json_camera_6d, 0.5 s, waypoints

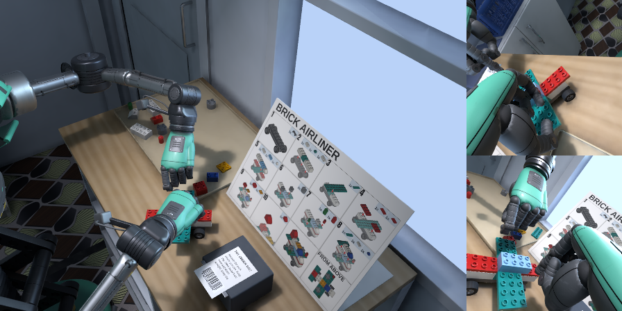R -113 134 957, 9 37 92, 41 -86 30, 0, tips 21 44 80, 17 47 124, 6 44 75, -10 40 66, -22 39 60. L -147 68 1077, -1 73 68, 15 -67 73, 11, tips 17 -28 106, 18 -65 108, 6 -43 69, -10 -40 61, -22 -39 54. Base. Camera 1717, 0 -72 -69
{"right": {"position": [-0.113, 0.134, 0.957], "rotation": [-0.907, -0.351, 0.233, 0.411, -0.861, 0.301], "gripper": 0.000, "thumb": [0.021, 0.044, 0.080], "index": [0.017, 0.047, 0.124], "middle": [0.006, 0.044, 0.075], "ring": [-0.010, 0.040, 0.066], "little": [-0.022, 0.039, 0.060]}, "left": {"position": [-0.147, 0.068, 1.077], "rotation": [-0.989, -0.109, 0.100, 0.147, -0.671, 0.727], "gripper": 0.011, "thumb": [0.017, -0.028, 0.106], "index": [0.018, -0.065, 0.108], "middle": [0.006, -0.043, 0.069], "ring": [-0.010, -0.040, 0.061], "little": [-0.022, -0.039, 0.054]}, "base": [0.000, 0.000, 0.000]}

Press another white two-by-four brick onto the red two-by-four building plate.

{"right": {"position": [-0.101, 0.111, 1.006], "rotation": [-0.736, -0.677, -0.024, 0.672, -0.734, 0.098], "gripper": 0.000, "thumb": [0.021, 0.044, 0.080], "index": [0.017, 0.047, 0.125], "middle": [0.006, 0.044, 0.075], "ring": [-0.010, 0.040, 0.066], "little": [-0.022, 0.039, 0.060]}, "left": {"position": [-0.207, -0.019, 1.169], "rotation": [-0.940, -0.244, 0.237, 0.340, -0.639, 0.690], "gripper": 0.011, "thumb": [0.017, -0.028, 0.107], "index": [0.018, -0.065, 0.108], "middle": [0.007, -0.044, 0.074], "ring": [-0.010, -0.040, 0.065], "little": [-0.021, -0.039, 0.059]}, "base": [0.000, 0.000, -0.001]}
